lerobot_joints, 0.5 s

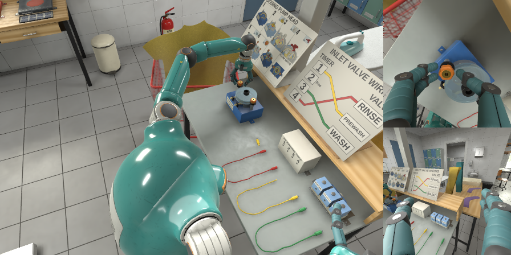R joints 11 63 65 132 99 -66 94, 376 -366 427, 88 47 -7, 48 -88 4, 126, tips 0 -75 146, 12 74 147, -12 74 147. L joints 89 82 -70 68 -82 92 -41, 526 503 139, -1 1 -100, 69 -73 -1, 34, tips 0 26 145, 12 -25 147, -12 -25 147. Torso joints 456. Base. Camera -79 -435 1050, 21 61 -76, 94 -34 -1
{"right_j1.pos": 10.9, "right_j2.pos": 63.5, "right_j3.pos": 64.9, "right_j4.pos": 132.0, "right_j5.pos": 98.8, "right_j6.pos": -65.9, "right_j7.pos": 93.9, "right_grip.pos": 100, "right_thumb_x.pos": 0.0, "right_thumb_y.pos": -74.9, "right_thumb_z.pos": 145.6, "right_index_x.pos": 11.5, "right_index_y.pos": 73.6, "right_index_z.pos": 146.7, "right_middle_x.pos": -11.5, "right_middle_y.pos": 73.6, "right_middle_z.pos": 146.7, "left_j1.pos": 89.3, "left_j2.pos": 82.4, "left_j3.pos": -70.4, "left_j4.pos": 67.5, "left_j5.pos": -81.7, "left_j6.pos": 92.1, "left_j7.pos": -40.7, "left_grip.pos": 27, "left_thumb_x.pos": 0.0, "left_thumb_y.pos": 25.8, "left_thumb_z.pos": 145.1, "left_index_x.pos": 11.5, "left_index_y.pos": -25.3, "left_index_z.pos": 146.9, "left_middle_x.pos": -11.5, "left_middle_y.pos": -25.0, "left_middle_z.pos": 146.9, "t1.pos": 456.3, "forward.pos": 0.0, "left.pos": 0.0, "turn_left.pos": 0.0}

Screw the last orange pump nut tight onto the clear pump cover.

{"right_j1.pos": 10.9, "right_j2.pos": 63.5, "right_j3.pos": 64.9, "right_j4.pos": 132.0, "right_j5.pos": 98.8, "right_j6.pos": -65.9, "right_j7.pos": 93.9, "right_grip.pos": 100, "right_thumb_x.pos": 0.0, "right_thumb_y.pos": -74.9, "right_thumb_z.pos": 145.6, "right_index_x.pos": 11.5, "right_index_y.pos": 73.6, "right_index_z.pos": 146.8, "right_middle_x.pos": -11.5, "right_middle_y.pos": 73.6, "right_middle_z.pos": 146.8, "left_j1.pos": 91.0, "left_j2.pos": 82.5, "left_j3.pos": -73.2, "left_j4.pos": 66.6, "left_j5.pos": -80.4, "left_j6.pos": 91.4, "left_j7.pos": 21.4, "left_grip.pos": 27, "left_thumb_x.pos": 0.0, "left_thumb_y.pos": 25.9, "left_thumb_z.pos": 145.0, "left_index_x.pos": 11.5, "left_index_y.pos": -25.2, "left_index_z.pos": 147.0, "left_middle_x.pos": -11.5, "left_middle_y.pos": -24.7, "left_middle_z.pos": 147.0, "t1.pos": 456.1, "forward.pos": 0.0, "left.pos": 0.0, "turn_left.pos": 0.0}
